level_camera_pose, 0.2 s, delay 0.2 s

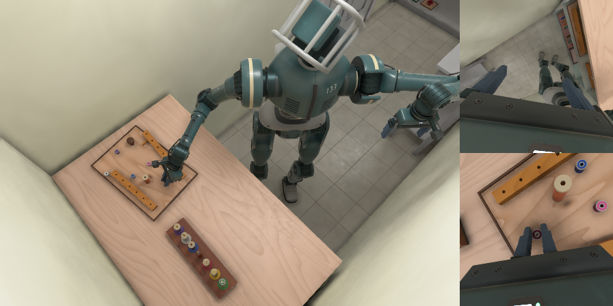R -305 1377 554, -43 87 -25, -51 0 86, 19. L 564 966 557, 0 100 0, -100 0 -3, 110. Base. Camera 1421, -1 89 45, 100 1 0
R424844388457587475449500586019 L641742389500600500400500497110 B500500500

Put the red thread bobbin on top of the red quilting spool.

R434836370457587474449500586016
